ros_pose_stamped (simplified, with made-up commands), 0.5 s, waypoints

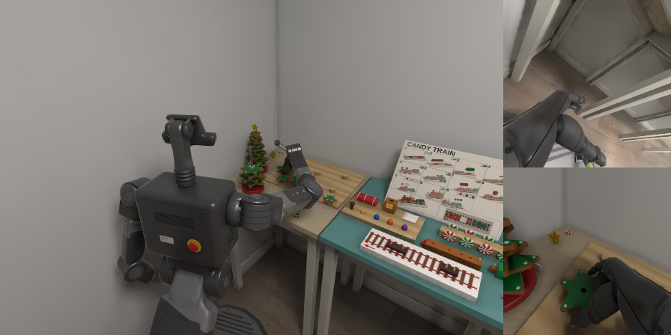R 724 -171 889, 10 40 -91, 97 -24 0, 59, tips 15 -4 125, 15 97 126, 6 43 74, -10 40 66, -21 39 60. L 181 0 493, -18 -96 -22, -94 10 33, 96, tips 15 12 123, 21 -106 124, 4 -106 125, -13 -107 122, -28 -104 102. Base. Camera -620 -468 1670, 82 31 -49, 32 -95 -6
right_pose: {position: {x: 0.7241, y: -0.1715, z: 0.8887}, orientation: {x: -0.771, y: -0.602, z: -0.164, w: 0.130}}
right_gripper: {position: 0.0585}
right_thumb: {thumb_x: 0.0151, thumb_y: -0.0036, thumb_z: 0.1245}
right_index: {index_x: 0.0149, index_y: 0.0967, index_z: 0.1258}
right_middle: {middle_x: 0.0062, middle_y: 0.0432, middle_z: 0.0739}
right_ring: {ring_x: -0.0099, ring_y: 0.0400, ring_z: 0.0661}
right_little: {little_x: -0.0211, little_y: 0.0388, little_z: 0.0598}
left_pose: {position: {x: 0.1805, y: 0.0001, z: 0.4935}, orientation: {x: 0.596, y: -0.507, z: 0.309, w: 0.541}}
left_gripper: {position: 0.0960}
left_thumb: {thumb_x: 0.0150, thumb_y: 0.0120, thumb_z: 0.1231}
left_index: {index_x: 0.0211, index_y: -0.1057, index_z: 0.1242}
left_middle: {middle_x: 0.0040, middle_y: -0.1062, middle_z: 0.1253}
left_ring: {ring_x: -0.0125, ring_y: -0.1069, ring_z: 0.1215}
left_little: {little_x: -0.0282, little_y: -0.1044, little_z: 0.1022}
base: {forward: 0.0000, left: 0.0000, turn_left: 0.000}

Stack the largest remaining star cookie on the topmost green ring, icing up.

right_pose: {position: {x: 0.7244, y: -0.1720, z: 0.8867}, orientation: {x: -0.771, y: -0.602, z: -0.164, w: 0.129}}
right_gripper: {position: 0.0434}
right_thumb: {thumb_x: 0.0152, thumb_y: 0.0080, thumb_z: 0.1246}
right_index: {index_x: 0.0150, index_y: 0.0866, index_z: 0.1259}
right_middle: {middle_x: 0.0058, middle_y: 0.0439, middle_z: 0.0732}
right_ring: {ring_x: -0.0099, ring_y: 0.0398, ring_z: 0.0655}
right_little: {little_x: -0.0208, little_y: 0.0387, little_z: 0.0598}
left_pose: {position: {x: 0.1803, y: 0.0002, z: 0.4935}, orientation: {x: 0.596, y: -0.507, z: 0.309, w: 0.540}}
base: {forward: 0.0001, left: -0.0001, turn_left: 0.000}
